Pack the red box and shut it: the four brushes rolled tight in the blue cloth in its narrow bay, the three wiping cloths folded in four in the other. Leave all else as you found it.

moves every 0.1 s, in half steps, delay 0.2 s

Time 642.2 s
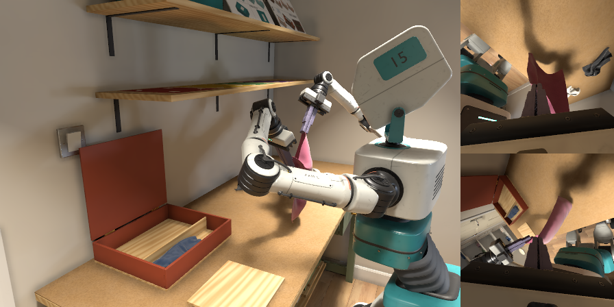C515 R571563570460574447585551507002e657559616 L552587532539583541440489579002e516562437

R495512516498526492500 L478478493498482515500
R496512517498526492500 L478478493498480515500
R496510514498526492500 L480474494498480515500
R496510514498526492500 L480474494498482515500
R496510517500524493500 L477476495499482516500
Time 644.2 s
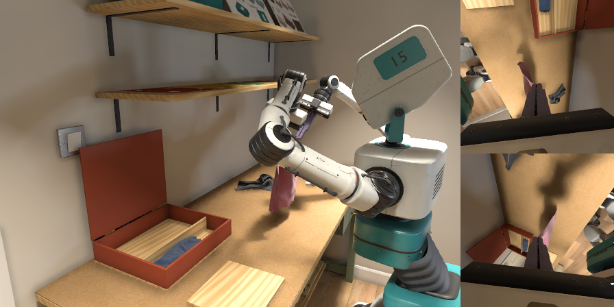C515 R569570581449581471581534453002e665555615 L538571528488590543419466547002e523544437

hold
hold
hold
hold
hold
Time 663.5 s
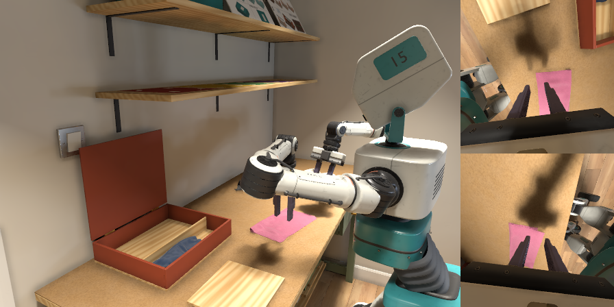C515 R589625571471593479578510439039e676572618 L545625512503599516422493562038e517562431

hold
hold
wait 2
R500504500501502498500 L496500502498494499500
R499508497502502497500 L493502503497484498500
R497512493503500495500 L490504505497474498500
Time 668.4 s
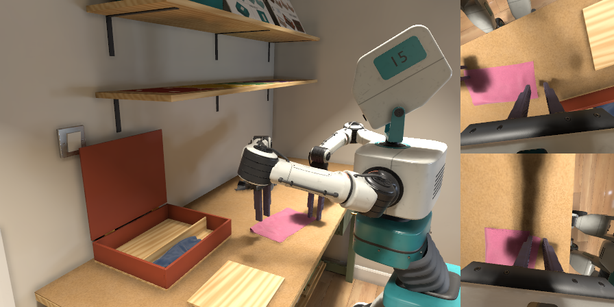C515 R584650560497600502576503435027e637571613 L528630521504600504434506425035e516559444

hold
R500502500500500500496
R499502502
R496502502500500500496
R495502504
R495502504
R498502503500500500496
R496504502
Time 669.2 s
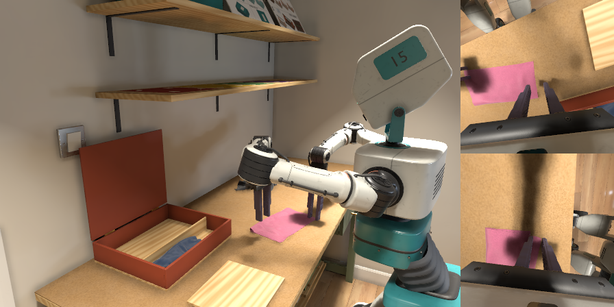C515 R584650560497600502576504435023e637571613 L528630521504600504434506425035e516559444

R495504504500500500496
R495504504
R497506505500502500496
R497506505
R498504503499500497497
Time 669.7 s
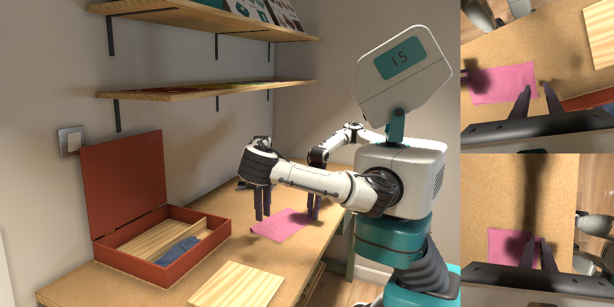C515 R583650561497600502576504435015e637572613 L528630521504600504434506425035e516559444

hold
R500506500500500500497
hold
R503506499
hold
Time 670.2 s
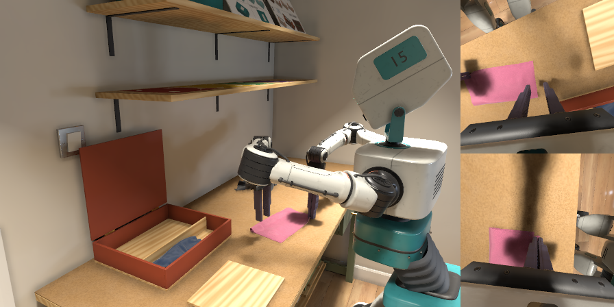C515 R582650562497600503575504434002e637572613 L528630521504600504434506425035e516559444

hold
R499498502500500500500
R497494505499498502500
R493486507498498503500
R490476508497498505500
R489474510497498505500
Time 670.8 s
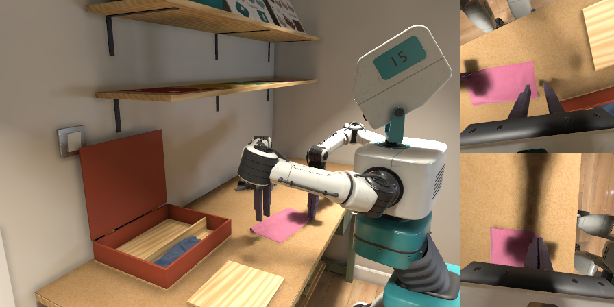C515 R582649562496600502576505435002e637572613 L528630521504600504434506425035e516559444

R489476510497498505500
R487478513500498504500
R484480514
R483480513501498503500
R483480513500498504500
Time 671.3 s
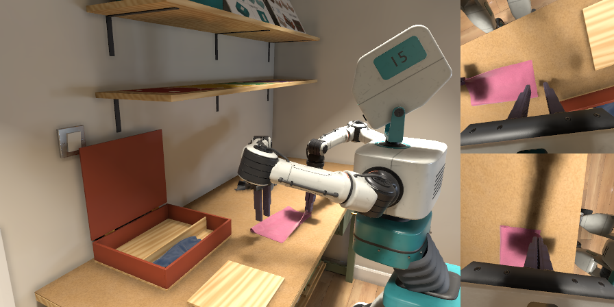C515 R579643565491600500577507436002e641570614 L528630521504600504434506425035e516559444

R481482514500498504500
R481482514500500504500
R480482513501500503500
R480484513502498504500
R478488512502496504500
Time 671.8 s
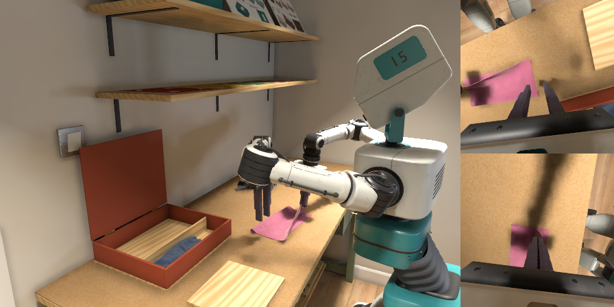C515 R574638569488599500577509437002e642568614 L528630521504600504434506425035e516559444

R476490511502498504500
R482494510504498505500
R490498505506498506500
R503508502505500508500
R514516497505500508500
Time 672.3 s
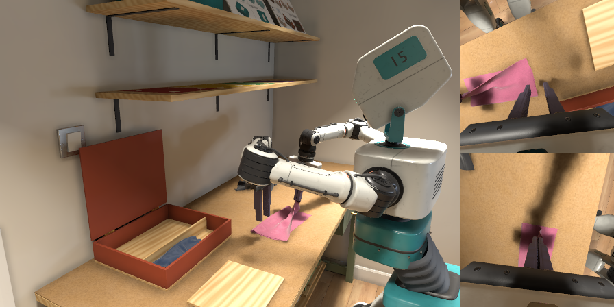C515 R568634572485599501578513439002e641567614 L528630521504600504434506425035e516559444

R519518496505500508500e517502506
R519518496506500509500e517496504
R519518496506500509500e517504506
R518518495505500508500e515510507 L500500500
R517520496506500506500e508506503
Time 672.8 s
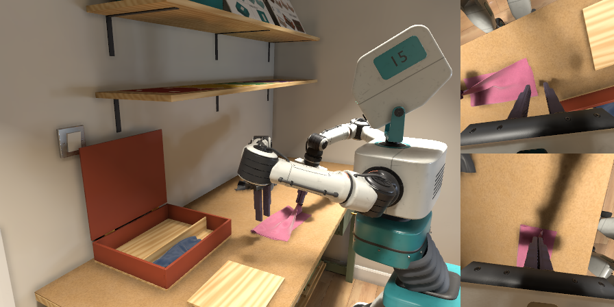C515 R572638572478597507577522440002e644567615 L528630521504600504434506425035e516559444

R517522496506500506500
R515522495506500506500
R514522497506500506500
R511520498504500505500
R507512497502500504500
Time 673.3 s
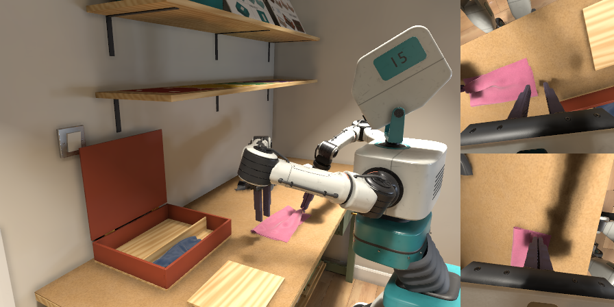C515 R576644570471595512575530441002e647570616 L528630521504600504434506425035e516559443

R504506498
hold
hold
hold
L504502498500508500500
L508506498499516502500
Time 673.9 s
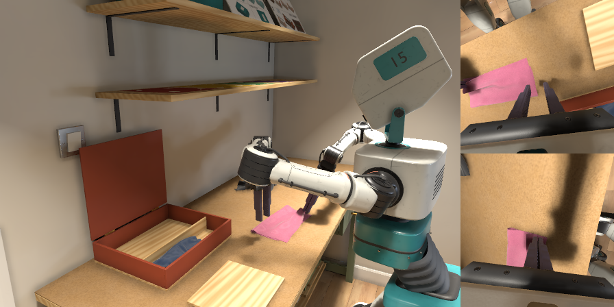C515 R578647570469594514574533442002e648572616 L528630521504600504434506425035e516559443

L514508497501524503500
L518510497501532503497
L518510495501536503500
L519510496499536502500
L519510496499536502500e500498504
